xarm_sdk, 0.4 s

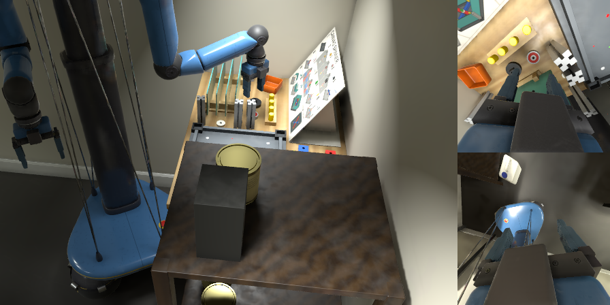R 232 -214 164, 14 0 -99, 0 -100 0, 94. L 109 545 126, 0 0 -100, 25 -97 0, 58. Base. Camera 1264 -96 1043, -66 31 -69, 41 91 2
right.set_servo_cartesian([232.2, -214.3, 163.6, 179.9, -8.3, 0.2])
right.set_gripper_position(850)
left.set_servo_cartesian([109.3, 544.9, 125.7, 179.9, -0.2, 14.8])
left.set_gripper_position(526)
base.move(0.0, 0.0, 0.0)

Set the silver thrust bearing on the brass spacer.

right.set_servo_cartesian([232.6, -215.2, 163.4, 179.9, -8.3, 0.2])
left.set_servo_cartesian([107.5, 546.0, 44.4, 180.2, 0.0, 14.8])
base.move(0.0, -0.1, 0.0)
